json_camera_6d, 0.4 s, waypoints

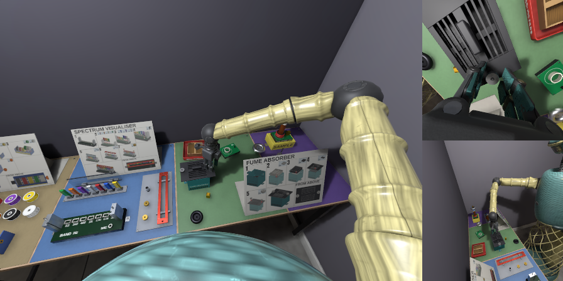R 1 130 875, 0 70 72, 55 -60 58, 36. Base. Head 6 46. Camera 849, 0 -70 -72
{"arm": {"position": [0.001, 0.130, 0.875], "rotation": [-0.838, -0.390, 0.382, 0.546, -0.601, 0.583], "gripper": 0.036}, "base": [0.000, 0.000, 0.000], "head": [0.101, 0.800]}

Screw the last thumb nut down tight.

{"arm": {"position": [0.001, 0.130, 0.875], "rotation": [-0.833, -0.395, 0.386, 0.553, -0.598, 0.580], "gripper": 0.002}, "base": [0.000, 0.000, 0.000], "head": [0.103, 0.801]}
